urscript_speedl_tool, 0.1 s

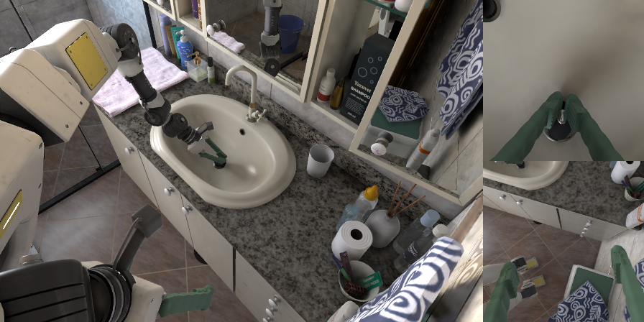R -110 498 157, 18 90 39, 94 -4 -34, 124. L -61 1045 830, 69 72 -6, -8 0 -100, 3. Camera 1770, 1 79 62, 100 -2 0

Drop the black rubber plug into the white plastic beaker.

speedl(in_tool([0.000, 0.000, 0.000, 0.00, 0.00, 0.00]), a=5) # right
rq_move(0) # right
speedl(in_tool([0.099, 0.002, -0.088, 0.02, -0.03, -0.03]), a=5) # left
rq_move(254) # left
